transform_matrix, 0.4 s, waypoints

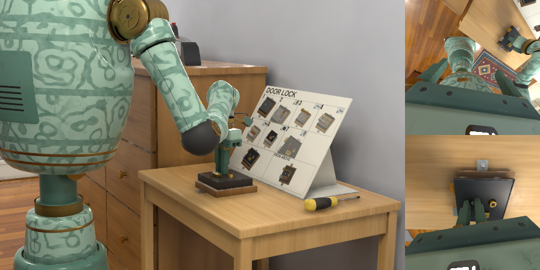R 332 -310 852, 0 0 -100, -31 -95 0, 12. L 331 -19 1143, -12 -16 -98, -16 -97 18, 110. Base. Camera -1076 -1072 1237, 85 50 -18, 51 -86 1
right matrix: 0.952 -0.306 0.000 0.332 -0.306 -0.952 0.002 -0.310 0.000 -0.002 -1.000 0.852; gripper: 0.012
left matrix: 0.980 -0.160 -0.119 0.331 -0.179 -0.971 -0.161 -0.019 -0.090 0.179 -0.980 1.143; gripper: 0.110
base: 0.000 0.000 0.000

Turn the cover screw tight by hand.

right matrix: 0.845 0.535 -0.001 0.332 0.535 -0.845 0.001 -0.310 0.000 -0.001 -1.000 0.852
